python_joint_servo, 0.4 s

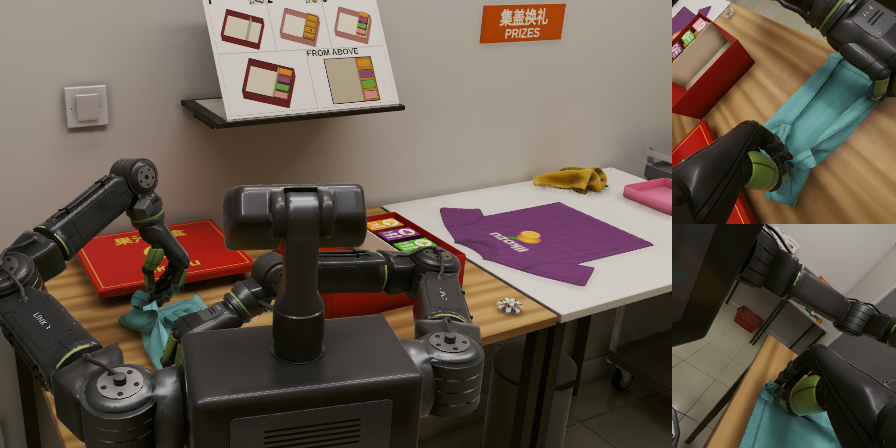R joints 89 21 -81 121 100 -41 -7, 259 128 30, -9 32 -94, -23 91 33, 0, tips 16 42 123, 22 54 126, 4 54 124, -12 49 122, -27 51 109. L joints 100 33 -77 78 108 -102 -36, 479 162 75, -10 38 -92, 0 92 38, 0, tips 17 -44 122, 21 -58 126, 5 -54 124, -12 -52 121, -27 -54 110. Torso joints 242. Base. Camera -805 195 731, 89 -26 -37, -26 -96 4
right.servo_j([1.561, 0.374, -1.419, 2.114, 1.739, -0.720, -0.114])
right.gripper.move(0.000)
right.move_thumb(0.016, 0.042, 0.123)
right.move_index(0.022, 0.054, 0.126)
right.move_middle(0.004, 0.054, 0.124)
right.move_ring(-0.012, 0.049, 0.122)
right.move_little(-0.027, 0.051, 0.109)
left.servo_j([1.744, 0.570, -1.337, 1.369, 1.892, -1.780, -0.627])
left.gripper.move(0.000)
left.move_thumb(0.017, -0.044, 0.122)
left.move_index(0.021, -0.058, 0.126)
left.move_middle(0.005, -0.054, 0.124)
left.move_ring(-0.012, -0.052, 0.121)
left.move_little(-0.027, -0.054, 0.110)
torso.move(0.242)
base.move(0.000, 0.000, 0.000)

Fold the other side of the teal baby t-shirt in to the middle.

right.servo_j([1.535, 0.406, -1.411, 2.128, 1.754, -0.712, -0.146])
right.move_thumb(0.017, 0.055, 0.118)
right.move_index(0.020, 0.043, 0.122)
right.move_middle(0.004, 0.051, 0.124)
left.servo_j([1.725, 0.491, -1.360, 1.277, 1.926, -1.794, -0.734])
left.move_thumb(0.017, -0.055, 0.118)
left.move_index(0.021, -0.049, 0.122)
left.move_middle(0.005, -0.052, 0.123)
left.move_ring(-0.012, -0.051, 0.121)
